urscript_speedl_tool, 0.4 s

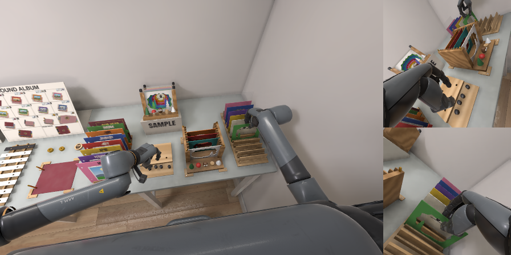R 301 644 473, 1 100 0, -15 0 99, 13, tips 16 33 124, 25 62 125, 6 62 124, -13 40 66. L -170 638 264, 1 100 0, -45 0 -89, 12, tips 17 -26 123, 25 -67 124, 6 -43 74, -13 -40 66. Base. Head -8 55. Camera 776, 0 82 57, 100 0 0

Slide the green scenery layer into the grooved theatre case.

speedl(in_tool([0.002, 0.000, 0.003, 0.00, 0.00, 0.00]), a=5) # right
rq_move(253) # right
set_thumb([0.000, 0.015, 0.000]) # right
set_index([-0.003, -0.013, 0.000]) # right
set_middle([0.000, -0.012, 0.003]) # right
set_ring([0.000, 0.000, 0.000]) # right
speedl(in_tool([0.000, 0.000, 0.000, 0.00, 0.00, 0.00]), a=5) # left
rq_move(222) # left
set_thumb([0.000, 0.000, 0.000]) # left
set_index([0.000, 0.000, 0.000]) # left
set_middle([0.000, 0.000, 0.000]) # left
set_ring([0.000, 0.000, 0.000]) # left
set_base([0.000, 0.000, 0.000])
set_head([0.00, 0.00])
